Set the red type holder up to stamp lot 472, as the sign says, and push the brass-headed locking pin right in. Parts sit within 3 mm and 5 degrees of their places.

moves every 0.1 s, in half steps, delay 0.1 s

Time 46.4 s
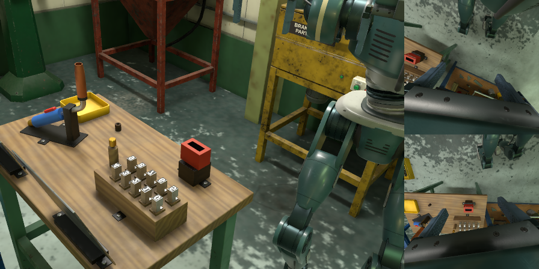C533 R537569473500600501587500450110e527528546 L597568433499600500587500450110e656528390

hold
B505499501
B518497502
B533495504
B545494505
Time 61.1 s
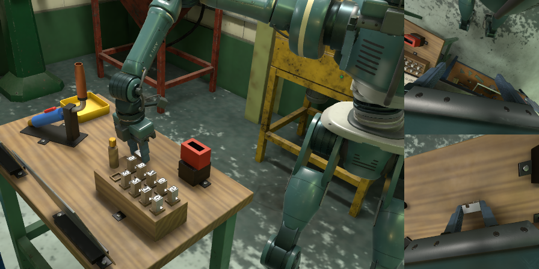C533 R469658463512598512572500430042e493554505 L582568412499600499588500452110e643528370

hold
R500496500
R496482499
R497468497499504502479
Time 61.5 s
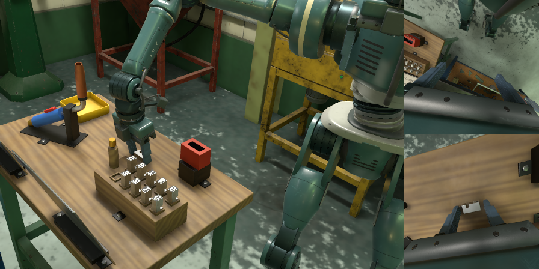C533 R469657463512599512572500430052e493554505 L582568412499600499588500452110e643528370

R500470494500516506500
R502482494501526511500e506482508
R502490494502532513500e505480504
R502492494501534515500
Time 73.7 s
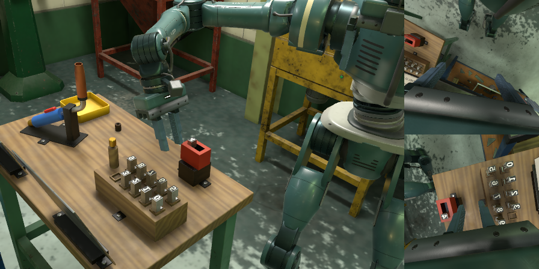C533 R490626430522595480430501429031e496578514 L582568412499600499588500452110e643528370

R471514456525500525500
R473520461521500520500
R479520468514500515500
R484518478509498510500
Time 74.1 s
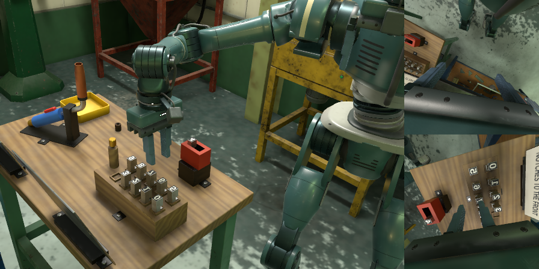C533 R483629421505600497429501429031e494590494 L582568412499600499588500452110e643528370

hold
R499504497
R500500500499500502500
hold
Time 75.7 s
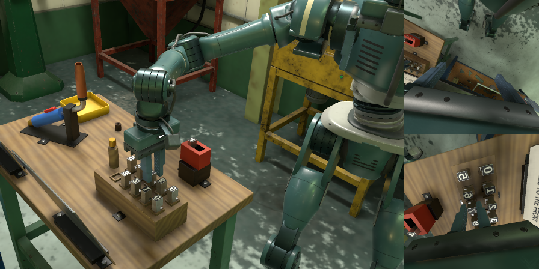C533 R482637418500600501430501429018e495594490 L582568412499600500588500452110e643528370

R500496500
R500482500
R500464500
R503442503e491474501
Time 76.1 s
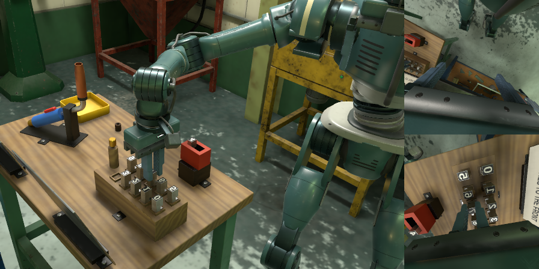C533 R482636418500600501430501429017e495593490 L582568412499600500588500452110e643528370

R511428512e485456512
R534442537e488450542
R556468564
R570488579
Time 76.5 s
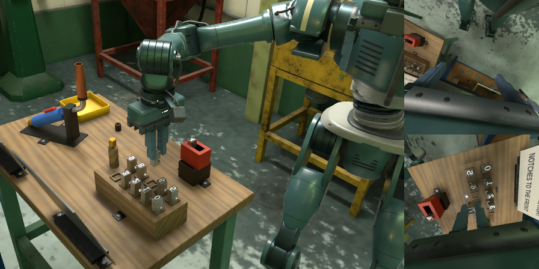C533 R485623421500600501430501429017e493585493 L582568412499600500588500452110e643528370

R572498580
R567504571
R555508561
R540506543
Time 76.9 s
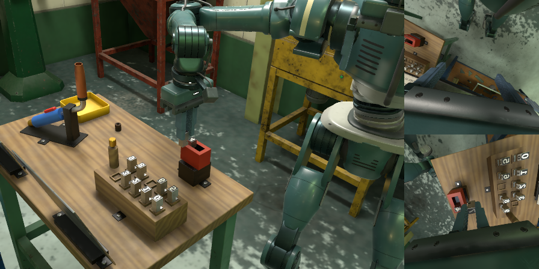C533 R499622438500600501430501429017e494575511 L582568412499600500588500452110e643528370

R526504528
R513504513
hold
R500500500
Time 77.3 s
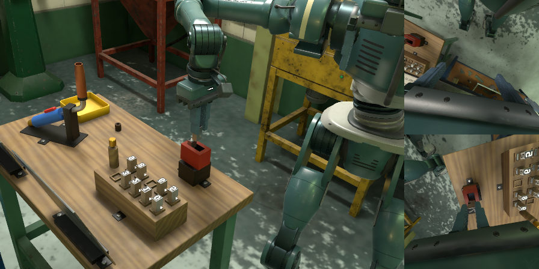C533 R506623445500600501430501429017e496568518 L582568412499600500588500452110e643528370

hold
R500500500
R500508500
R499518497
R498520499
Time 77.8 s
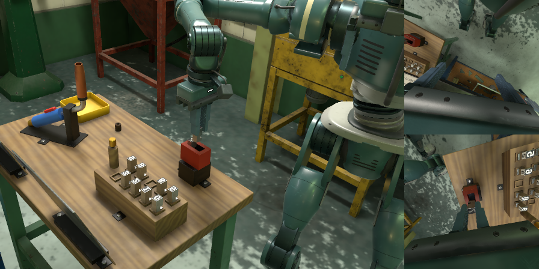C533 R506624445500600502430501429017e496568518 L582568412499600499588500452110e643528370

R497518501
R497516501499500502500
R499514502
R499518502
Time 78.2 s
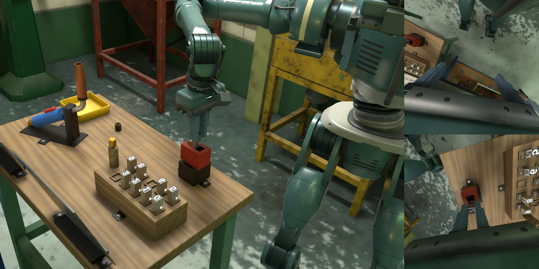C533 R505628445500600501430501429017e496569518 L582568412499600499588500452110e643528370

R500526500
R500528500
R500522500
R500512500
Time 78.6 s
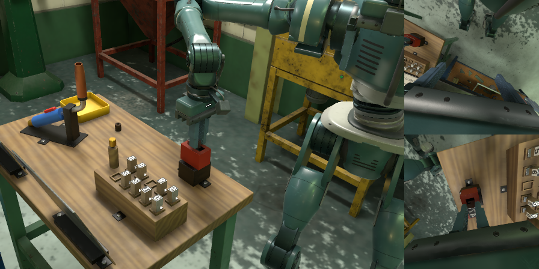C533 R505633445500600501430501429017e496569518 L582568412499600500588500452110e643528370

hold
hold
R500502500500500500514
hold
hold
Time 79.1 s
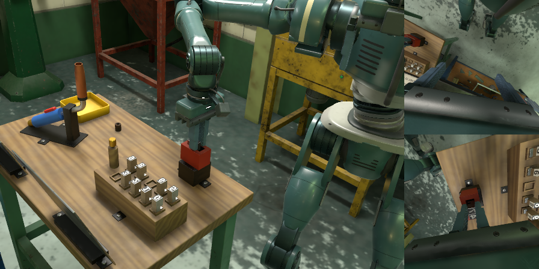C533 R505634445500600501430501429017e496570518 L582568412499600499588500452110e643528370

hold
R500500500
hold
R498490499
R497472497
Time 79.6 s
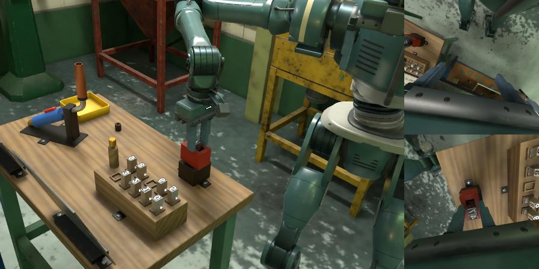C533 R505634445500600501430501429031e496570518 L582568412499600500588500452110e643528370

R482468479
R455480451
R435494429
R430502421501500498500
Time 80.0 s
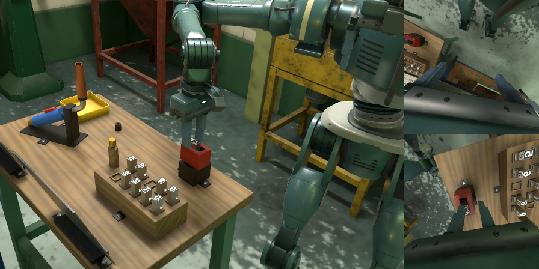C533 R501629440500600501430500429031e495574514 L582568412499600499588500452110e643528370

R428506419
R428506420
R432506426
R440506433
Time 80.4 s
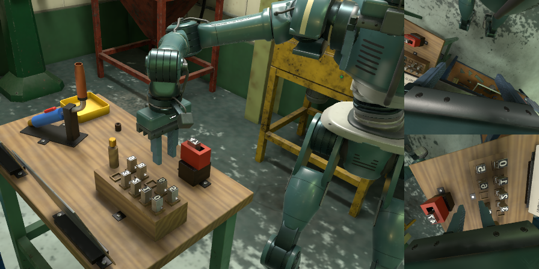C533 R485630422501600502430502429031e493587495 L582568412499600499588500452110e643528370

R454508448
R469506466
R483504482
R492502493
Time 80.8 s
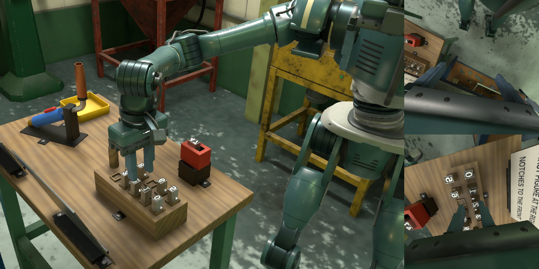C533 R475631411501600502430502429031e494589481 L582568412499600499588500452110e643528370

hold
hold
R500500500
R500506500
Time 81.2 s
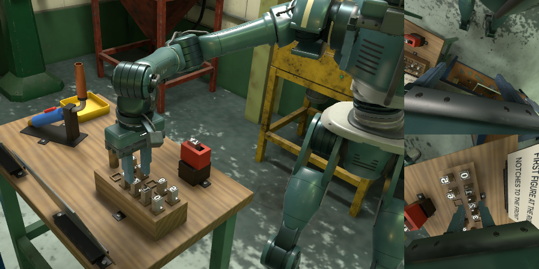C533 R474631410500600501430501429031e494589481 L582568412499600499588500452110e643528370

R498520499
R497528501
R499526502
R500518500
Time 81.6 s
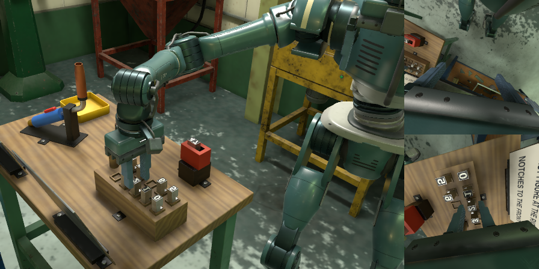C533 R474635410500600501430501429031e495590481 L582568412499600500588500452110e643528370

R500508500
hold
R500500500500498500469
hold
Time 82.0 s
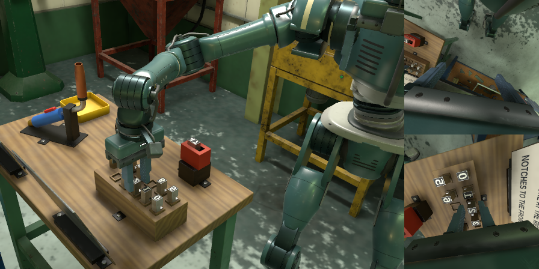C533 R474637410500600501430501429031e495591481 L582568412499600500588500452110e643528370

hold
hold
R500496500
R500482500
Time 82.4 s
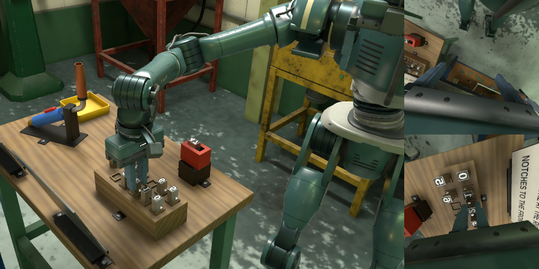C533 R474637410500600501430501428017e495591481 L582568412499600499588500452110e643528370

R502464501
R505444504
R513432513
R535444533e490472537
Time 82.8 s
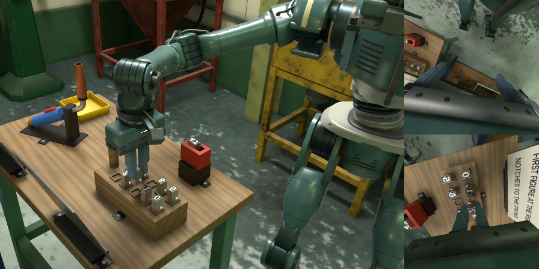C533 R475628411500600501430501428017e494589481 L582568412499600500588500452110e643528370

R560468554e489466568
R574488568500502500500e495472583
R579498573
R580502574
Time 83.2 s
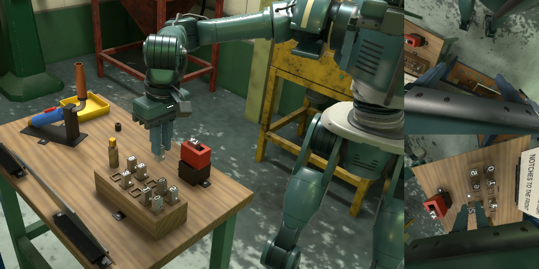C533 R488622423499600501430500429017e492582493 L582568412499600500588500452110e643528370

R579504571
R572506562
R558506552
R542506538
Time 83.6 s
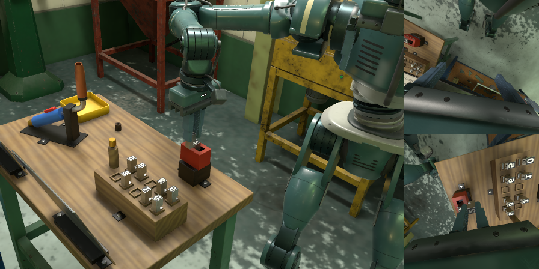C533 R503622437499600501430500429017e494575509 L582568412499600500588500452110e643528370

R526504524
R513502511
R505502504
hold
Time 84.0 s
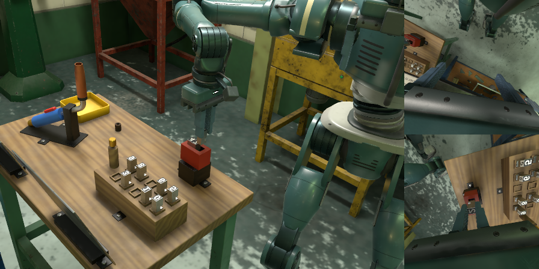C533 R508623442500600501430501429017e495571515 L582568412499600500588500452110e643528370

hold
R498508499
R497518501
R497520503
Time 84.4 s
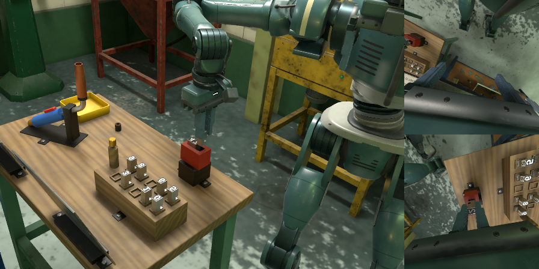C533 R508624442500600501430501429017e495571515 L582568412499600499588500452110e643528370

R497516503499500502500
R497514501
R500514500
R500518500
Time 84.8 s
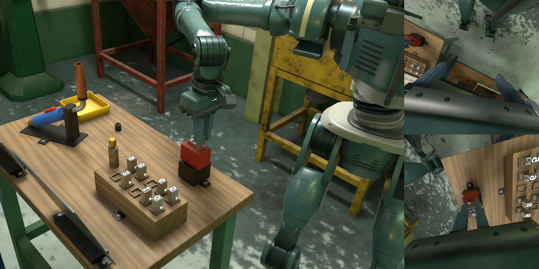C533 R508628442499600501430500429017e495571516 L582568412499600499588500452110e643528370

R500524500
R500526500
R500522500
R500512500
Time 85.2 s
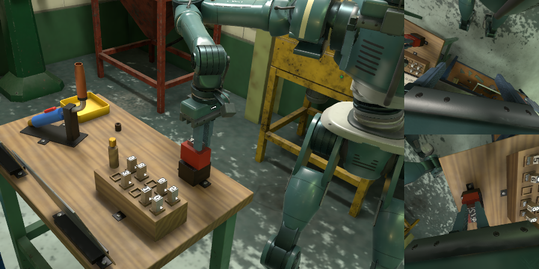C533 R508633443499600501430500429017e496572516 L582568412499600499588500452110e643528370

hold
R500502500
hold
R500502500500500500515
hold
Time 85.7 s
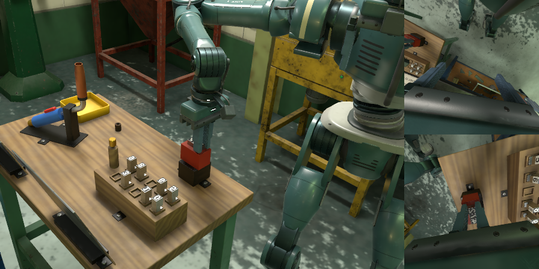C533 R508634442499600501430500429017e496572516 L582568412499600499588500452110e643528370

hold
hold
R500498500
R498484499
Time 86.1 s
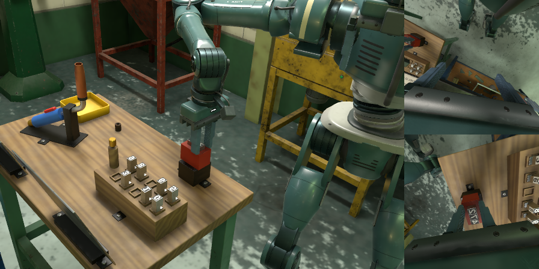C533 R508634442499600501430500429032e496572516 L582568412499600500588500452110e643528370

R494470498502500501500
R472460495506500506500
R445458488513500513500
R422466482519500517500
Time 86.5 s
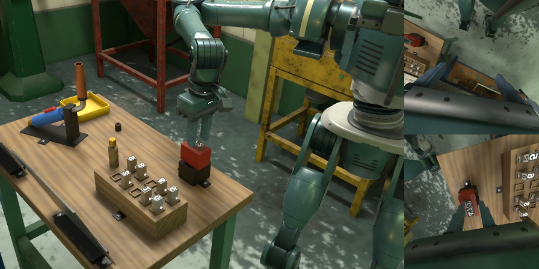C533 R504627442496600504430500429032e495573514 L582568412499600499588500452110e643528370

R410476480523500520500
R405482480524500523500
R405484480524500523500e490506437
R406486478522500522500e490486444
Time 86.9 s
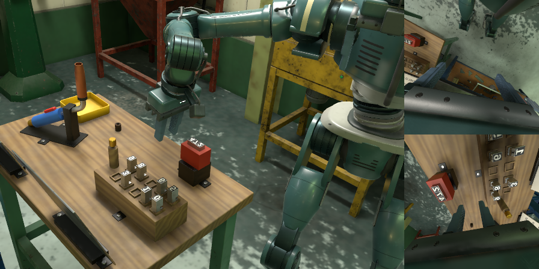C533 R484622437482596520430502429032e493580502 L582568412499600499588500452110e643528370

R406488478520500522500e491478446
R418494480517498518500e495490452
R432496483512498515500e498496461
R453500490509500511500
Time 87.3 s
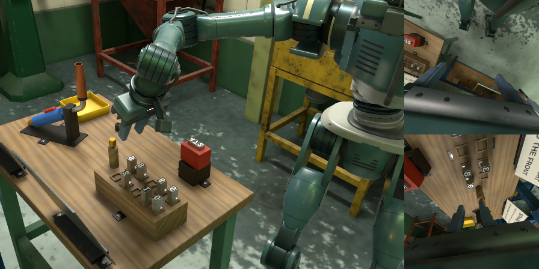C533 R466620433469589534430502429032e491577490 L582568412499600499588500452110e643528370

R470500494506500508500
R485502495
R494500498
hold
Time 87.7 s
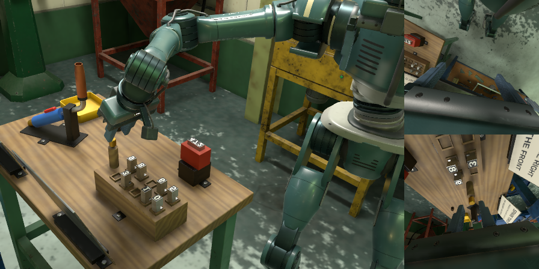C533 R460620431465586537430501429032e491577485 L582568412499600499588500452110e643528370

hold
R496512505
R490522509
R488526511
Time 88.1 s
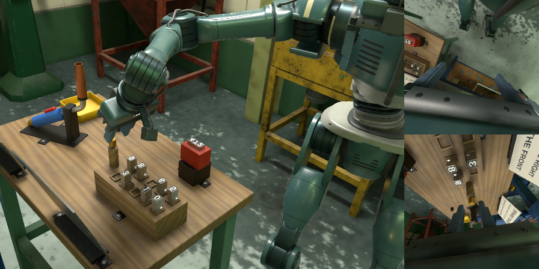C533 R459621432465586536430501429032e491577486 L582568412499600500588500452110e643528370

R490526511
R492524510
R494516506
R497508503
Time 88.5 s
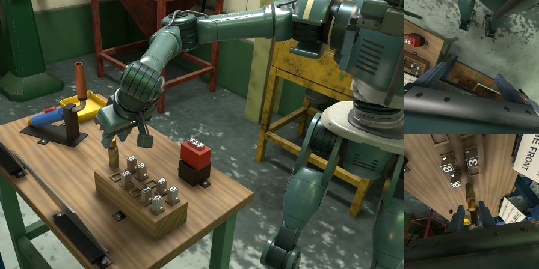C533 R457627434465586536430501429032e491579488 L582568412499600500588500452110e643528370

hold
hold
R500500500500500500468
hold
hold
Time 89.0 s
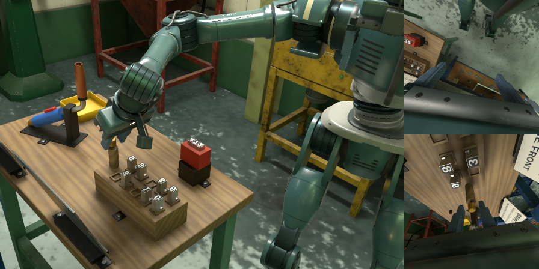C533 R457627434465586536430501429027e491579488 L582568412499600500588500452110e643528370

hold
hold
hold
R500498500
R500482500
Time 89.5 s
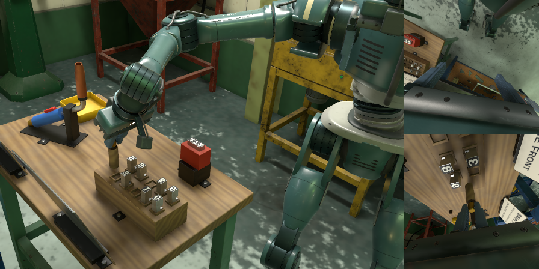C533 R457627434465586536430501429014e491579488 L582568412499600499588500452110e643528370

R500462500
R500438500
R501422503498500499500
R506430508492500493500e496464518
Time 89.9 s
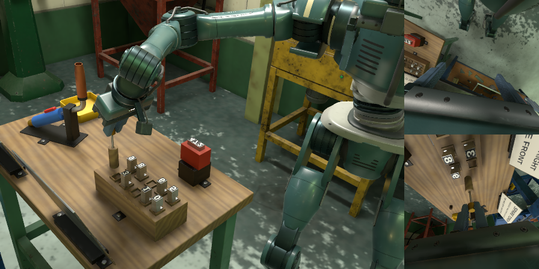C533 R457617434465586536430501429014e491577488 L582568412499600500588500452110e643528370

R512450515486500487500
R516478520481500481500
R520500522477500475500
R523510525475500475500
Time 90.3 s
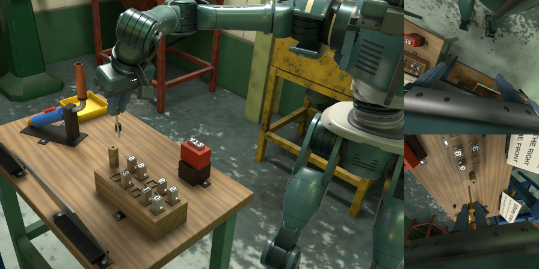C533 R460609438475593526430500429014e490571494 L582568412499600500588500452110e643528370

R523510525475500475500
R523512525475500475500
R523514525475500475500
R523518525475500475500
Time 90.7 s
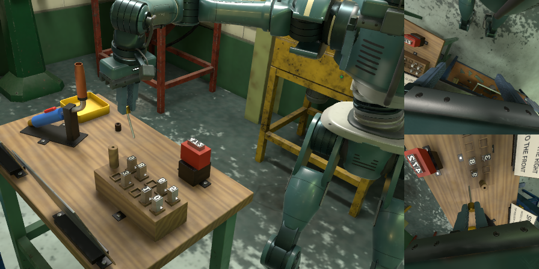C533 R465611443493600507430500429014e493569508 L582568412499600500588500452110e643528370

R523518525476500473500
R523518525475500475500
R523520525475500475500
R523522525475500475500
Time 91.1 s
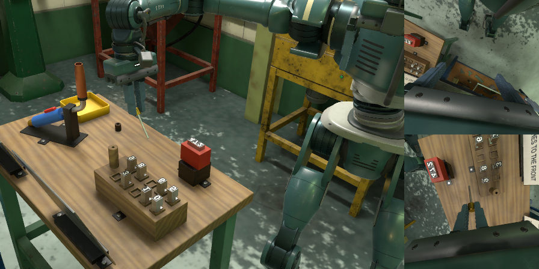C533 R470615449513598488430501429014e497565520 L582568412499600500588500452110e643528370

R521524524475500475500
R523526525475500475500
R523528527475500475500
R521528526475500475500
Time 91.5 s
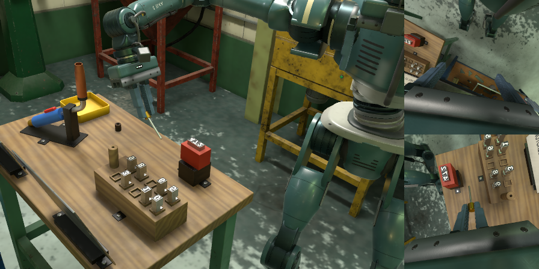C533 R475621454531590470430501429014e502560529 L582568412499600500588500452110e643528370

R521530524475500475500
R523532525475500475500
R523534527475500475500
R521536526475500475500
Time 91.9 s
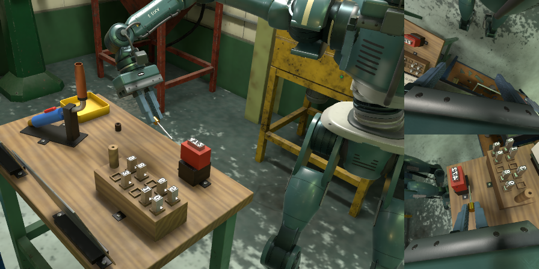C533 R480628460547575454430501429014e505559533 L582568412499600500588500452110e643528370

R519536524475498475500
R518532523478498478500
R514526520482500483500
R510518514487500487500
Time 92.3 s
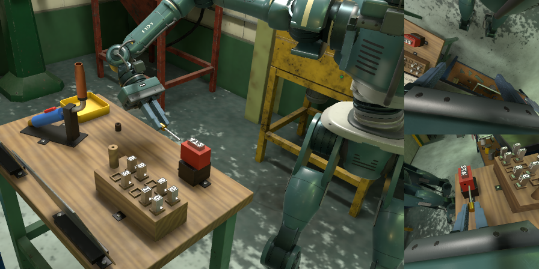C533 R484635465559557443430501429014e503561531 L582568412499600500588500452110e643528370

R508512509492500491500
R503506503497500497500
hold
hold
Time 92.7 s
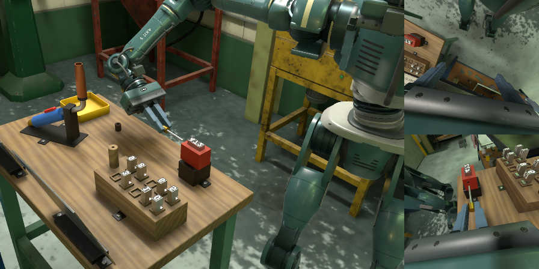C533 R485637467561551440430501429014e502563529 L582568412499600500588500452110e643528370

R509500492500498500500
R515502486
R515502486
R512502489
